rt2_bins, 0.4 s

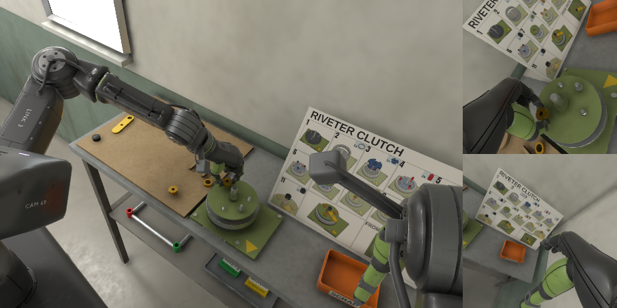R 358 -339 382, 0 0 -100, 100 0 0, 96, tips 15 -12 123, 21 106 124, 4 106 125, -13 107 122, -28 104 102. L 498 34 102, 1 -1 -100, -87 50 -1, 10, tips 15 -30 124, 16 -64 125, 6 -45 63, -10 -42 56, -22 -42 51. Base. Camera 79 -305 736, 56 44 -70, 67 -74 7

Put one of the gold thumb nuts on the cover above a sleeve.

0 128 128 128 128 128 128 0 128 128 128 128 128 128 128 128 128 128 128 128 128 128 128 139 132 128 130 129 128 215 128 137 130 128 119 130 128 128 128 128 128 128 128 128 128 128 128 128
